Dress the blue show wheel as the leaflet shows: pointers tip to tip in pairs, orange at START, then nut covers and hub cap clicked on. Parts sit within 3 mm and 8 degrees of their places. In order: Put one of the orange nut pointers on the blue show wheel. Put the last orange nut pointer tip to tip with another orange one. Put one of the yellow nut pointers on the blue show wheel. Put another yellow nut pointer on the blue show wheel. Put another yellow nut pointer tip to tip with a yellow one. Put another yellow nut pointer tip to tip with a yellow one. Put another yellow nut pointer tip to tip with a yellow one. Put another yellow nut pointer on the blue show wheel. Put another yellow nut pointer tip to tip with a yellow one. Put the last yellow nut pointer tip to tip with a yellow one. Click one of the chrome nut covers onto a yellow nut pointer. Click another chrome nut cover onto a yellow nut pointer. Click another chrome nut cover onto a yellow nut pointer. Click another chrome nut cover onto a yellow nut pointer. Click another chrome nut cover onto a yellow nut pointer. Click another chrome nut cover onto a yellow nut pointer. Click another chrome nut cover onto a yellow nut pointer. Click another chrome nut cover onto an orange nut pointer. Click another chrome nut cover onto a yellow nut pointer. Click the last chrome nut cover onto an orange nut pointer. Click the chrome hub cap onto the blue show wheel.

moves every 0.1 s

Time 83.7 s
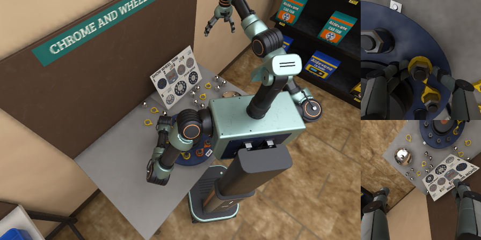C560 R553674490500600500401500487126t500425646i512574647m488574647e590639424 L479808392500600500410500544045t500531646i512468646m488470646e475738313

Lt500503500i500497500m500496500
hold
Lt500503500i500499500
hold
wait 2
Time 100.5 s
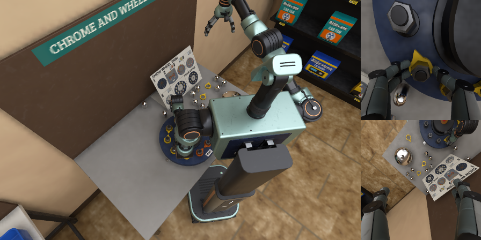C560 R553673490500600500401500487126t500425646i512574647m488574647e590640424 L495808430500600500488500401043t500531646i512471647m488472646e505753351

Lt500502500i500497500m500497500
Lt500503500i500496500m500496500
Lt500503500i500496500m500496500
L501499499
Lm500498500
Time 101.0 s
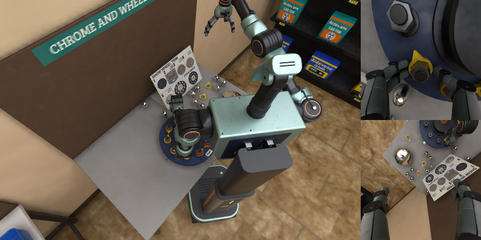C560 R553673490500600500401500487126t500425646i512574647m488574647e590640424 L495809430500600500488500401051t500535646i512466646m488467646e505753350

Lm500498500
hold
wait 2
R501500498500501501500
R500500499500502502500
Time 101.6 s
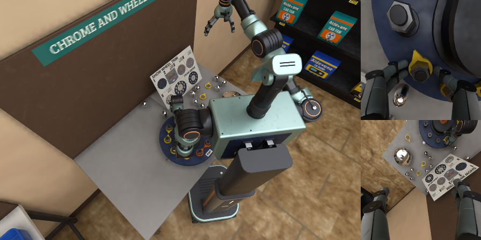C560 R552673490499600500401499488126t500425646i512574647m488574647e590640424 L495808430500600500488500401052t500535646i512466646m488466646e505753350

R500499501500503504500
R499499503500504506500
R498499504500506508500
R497499505499507509500
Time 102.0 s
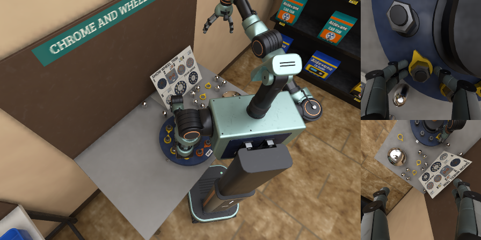C560 R551673493490599500401490495126t500425646i512574647m488574647e592643426 L495808430500600500488500401052t500535646i512466646m488466646e505753350

R497497506499509511500e508508508
R497496507499510513500e508513511
R497496509498511514500e511516510
R497496509497513515500e511517511
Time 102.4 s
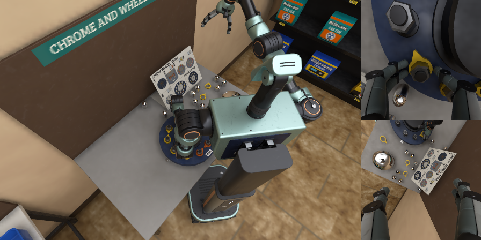C560 R548672497471596500405471511126t500425646i512574647m488574647e595647430 L495808430500600500488500401052t500535646i512466646m488466646e505753350

R498494510497514516500
R500493509496514517500
R502490509495514518500
R504489509493514519500
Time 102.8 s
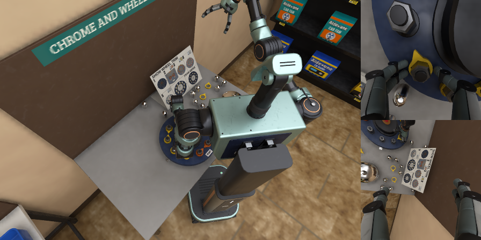C560 R547668502448586503420450533126t500425646i512574647m488574647e600657435 L495808430500600500488500401052t500535646i512466646m488466646e505753350

R507488508492515520500
R510487506491515520500
R512487504490514520500
R514486501490513520500
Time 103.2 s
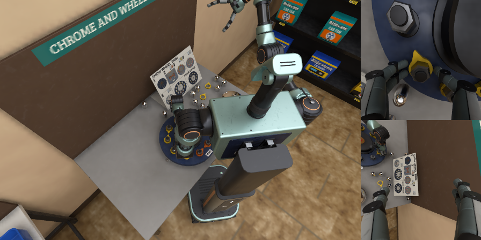C560 R551662505427568506446437556126t500425646i512574647m488574647e608668438 L495808430500600500488500401052t500535646i512466646m488466646e505753350

R517487497488512520500
R522491495486511520500
R531502497485512517500
R543523503484514513500
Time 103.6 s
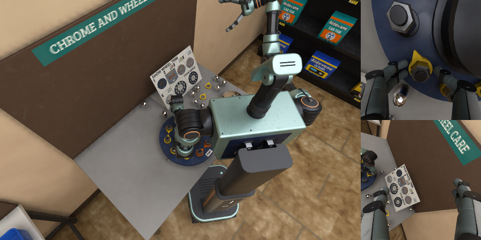C560 R562661505413548510476440576126t500425646i512574647m488574647e618683440 L495808430500600500488500401052t500535646i512466646m488466646e505753350

R552545510483516507500
R558561513484516501500
R563571511484517497500
R564574506485517495500
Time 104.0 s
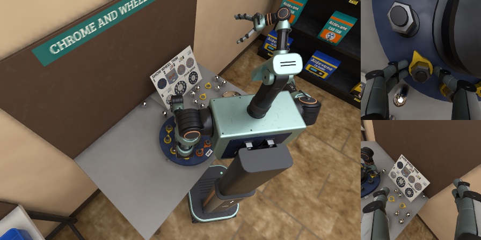C560 R587688510416550520498460592126t500425646i512574647m488574647e635703435 L495808430500600500488500401052t500535646i512466646m488466646e505753350

R564574499486517493500
R565575492486517491500
R564571486487516490500
R564569481487515489500
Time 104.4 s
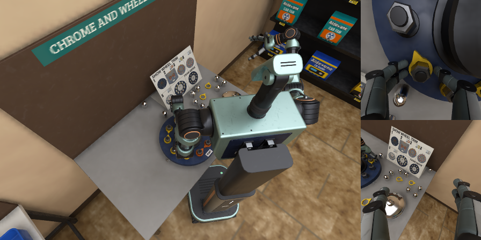C560 R616721507429565528518478596126t500425646i512574647m488574647e653718422 L495808430500600500488500401052t500535646i512466646m488466646e505753350

R560561476488513488500
R557556472488512487500
R554550469489511487500
R553546466489511487500
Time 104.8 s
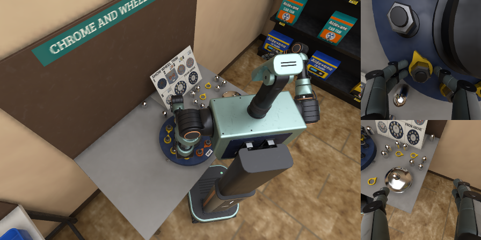C560 R641745495448581526532490594126t500425646i512574647m488574647e669724406 L495808430500600500488500401052t500535646i512466646m488466646e505753350

R549539465490509487500
R546535464490508487500
R542529464491507487500
R537523466492505488500
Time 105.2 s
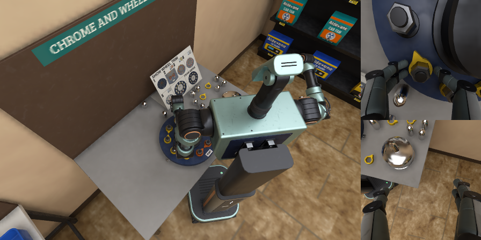C560 R661760480467592519542496591126t500425646i512574647m488574647e682723392 L495808430500600500488500401052t500535646i512466646m488466646e505753350

R535520467492504488500
R531517468492504489500
R528514470493503490500
R524511473494502491500
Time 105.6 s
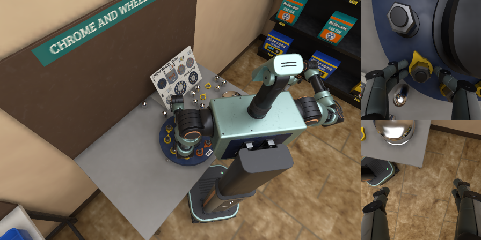C560 R675768467483598510546499589126t500425646i512574647m488574647e691717383 L495808430500600500488500401052t500535646i512466646m488466646e505753351

R521508475495502491500
R517506478495501492500
R515504480495501493500
R513503483496501494500
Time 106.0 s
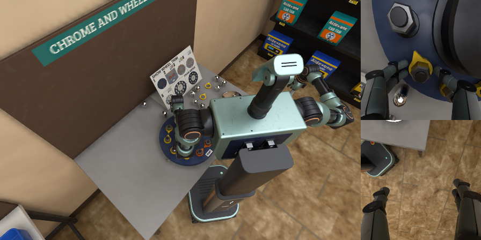C560 R683771458494600504548500588126t500425646i512574647m488574647e696712377 L495808430500600500488500401052t500535646i512466646m488466646e505753351

R510502486497500495500
R507501488498500496500
R505500491498500497500
R503500493
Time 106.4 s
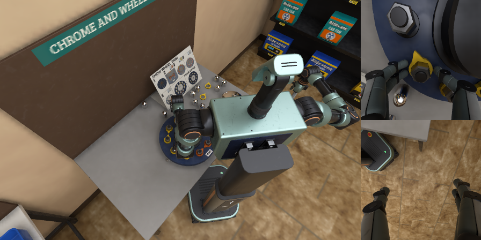C560 R686772454499600500548500588126t500425646i512574647m488574647e698708375 L495808430500600500488500401052t500535646i512466646m488466646e505753351

R502500496499500499500
hold
hold
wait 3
R499498498
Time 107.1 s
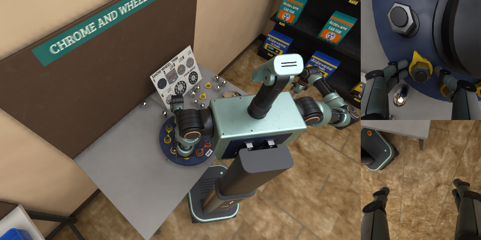C560 R687772453500600500548500588126t500425646i512574647m488574647e698708375 L495808430500600500488500401052t500535646i512466646m488466646e505753351

R498497497
hold
hold
L499498499
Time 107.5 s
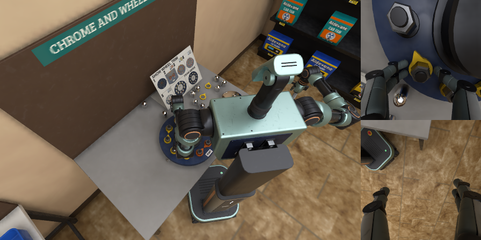C560 R686772453500600500548500588126t500425646i512574647m488574647e699707375 L495808430500600500488500401052t500535646i512466646m488466646e505753351

L499488499
L499475499501500500500
L499463499507500501500
L500457498513500502500
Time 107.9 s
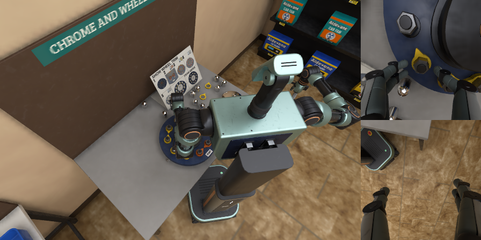C560 R686772453500600500548500588126t500425646i512574647m488574647e699707375 L495799430499600504488504401052t500535646i512466646m488466646e505753349

L500457496518500502500
R499498498 L500464496519500502500
L499474497516500502500
L499483499511500502500
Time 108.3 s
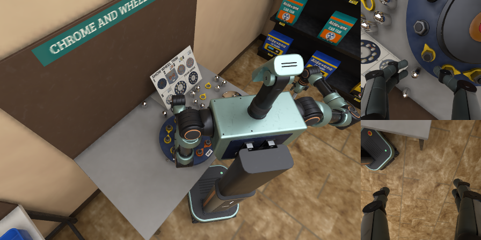C560 R686771453500600500548500588126t500425646i512574647m488574647e699707375 L495784429496596529487528405052t500535646i512466646m488466646e504752337

L499491500
L500497500502500500500
hold
L499500498
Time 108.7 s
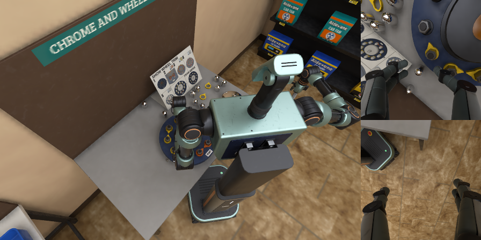C560 R686772453500600500548500588126t500425646i512574647m488574647e698708375 L496781430495594534487533407052t500535646i512466646m488466646e505752335

hold
B499499504
B498497511
B496495518
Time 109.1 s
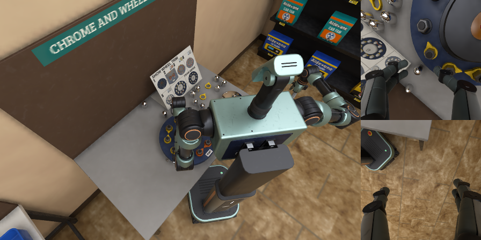C560 R685771454500600500546500589126t500425646i512574647m488574647e699707376 L494782428495594534488533406052t500535646i512466646m488466646e505752333

B495493525
B494491532
B492489539
B491488546
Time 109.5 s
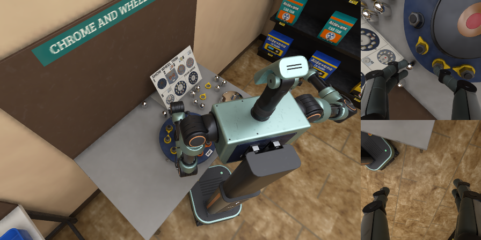C560 R678772462500600500538500593126t500425646i512574647m488574647e698707386 L490782419492594533497533406052t500535646i512466646m488466646e510752325

B490486552
B489484558
B488482564
B488482567
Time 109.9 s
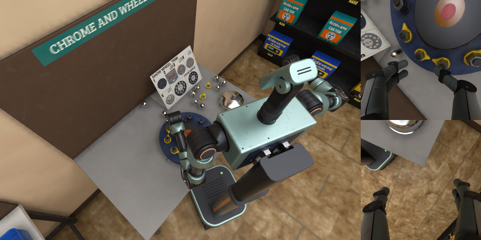C560 R662771475500600500522500598126t500425646i512574647m488574647e695708403 L485782400486594532513533407052t500535646i512466646m488466646e520752311

B487480572
B486479576
B485478578
B485478580
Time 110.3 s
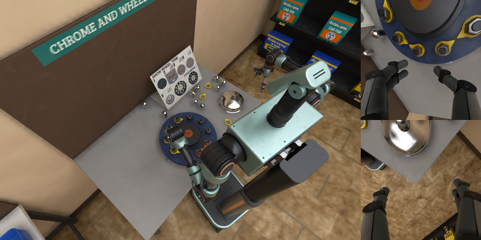C560 R638772488500600500499500600126t500425646i512574647m488574647e687708425 L482782375479594528534533412052t500535646i512466646m488466646e536752296

B485477583
B485476584
B485476586
B485477583
